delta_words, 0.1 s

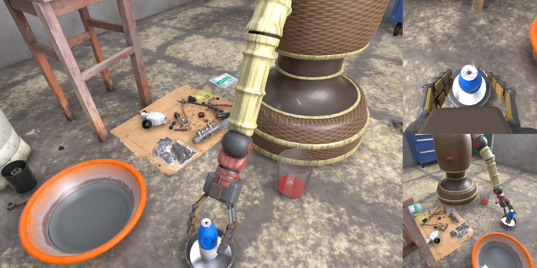R -30 716 408, -34 77 -54, -84 0 54, 92. Camera 828, -4 64 77, 100 6 0

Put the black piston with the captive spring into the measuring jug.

R right 0
